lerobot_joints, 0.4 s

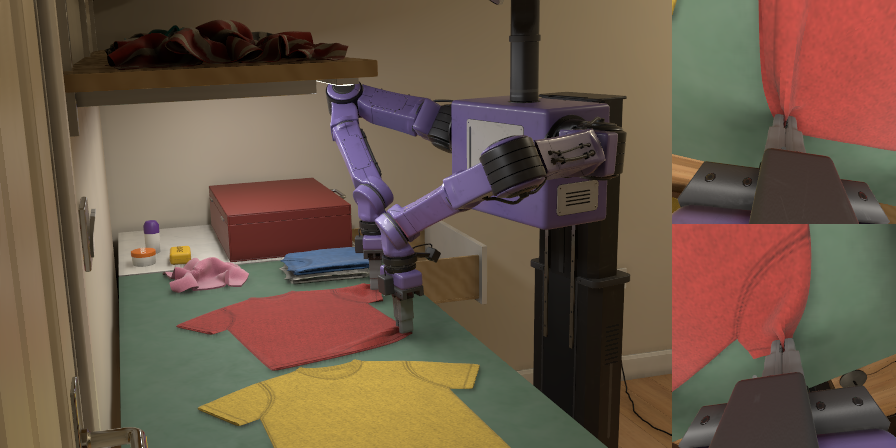R joints 120 53 30 139 -88 -63 130, 310 -210 812, -1 1 -100, -54 -84 0, 4. L joints 95 24 61 109 -70 -75 102, 388 46 801, -6 0 -100, -3 -100 1, 4. Torso joints 737. Base. Camera 1237 1484 1398, -43 -88 -22, -89 45 -4
{"right_j1.pos": 120.4, "right_j2.pos": 53.1, "right_j3.pos": 29.7, "right_j4.pos": 139.0, "right_j5.pos": -87.7, "right_j6.pos": -62.8, "right_j7.pos": 130.4, "right_grip.pos": 5, "left_j1.pos": 95.0, "left_j2.pos": 24.1, "left_j3.pos": 61.1, "left_j4.pos": 109.4, "left_j5.pos": -70.2, "left_j6.pos": -74.6, "left_j7.pos": 102.4, "left_grip.pos": 4, "t1.pos": 737.0, "forward.pos": 0.0, "left.pos": 0.0, "turn_left.pos": 0.0}

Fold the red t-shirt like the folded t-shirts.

{"right_j1.pos": 128.0, "right_j2.pos": 55.1, "right_j3.pos": 33.9, "right_j4.pos": 134.2, "right_j5.pos": -67.5, "right_j6.pos": -69.3, "right_j7.pos": 113.0, "right_grip.pos": 7, "left_j1.pos": 95.6, "left_j2.pos": 23.5, "left_j3.pos": 64.2, "left_j4.pos": 100.8, "left_j5.pos": -53.5, "left_j6.pos": -81.9, "left_j7.pos": 92.7, "left_grip.pos": 0, "t1.pos": 737.0, "forward.pos": -0.1, "left.pos": 0.0, "turn_left.pos": 0.0}
